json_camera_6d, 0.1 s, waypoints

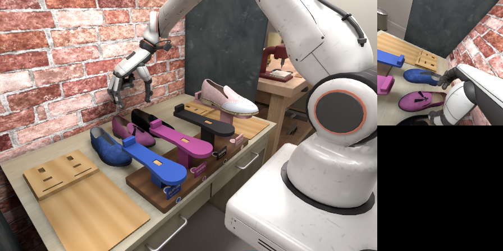R -209 -97 863, 2 87 50, -91 22 -35, 80, tips 21 16 177, 33 117 178, 9 117 178, -14 57 94, -30 56 84. Base. Camera 495, 0 -88 -48
{"arm": {"position": [-0.209, -0.097, 0.863], "rotation": [0.414, 0.443, -0.795, -0.910, 0.224, -0.349], "gripper": 0.080, "thumb": [0.021, 0.016, 0.177], "index": [0.033, 0.117, 0.178], "middle": [0.009, 0.117, 0.178], "ring": [-0.014, 0.057, 0.094], "little": [-0.030, 0.056, 0.084]}, "base": [0.000, 0.000, 0.000]}

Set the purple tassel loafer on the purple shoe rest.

{"arm": {"position": [-0.234, -0.070, 0.875], "rotation": [0.642, 0.367, -0.674, -0.767, 0.316, -0.558], "gripper": 0.081, "thumb": [0.021, 0.015, 0.177], "index": [0.033, 0.118, 0.178], "middle": [0.009, 0.117, 0.178], "ring": [-0.014, 0.057, 0.094], "little": [-0.030, 0.056, 0.084]}, "base": [0.000, 0.000, 0.000]}
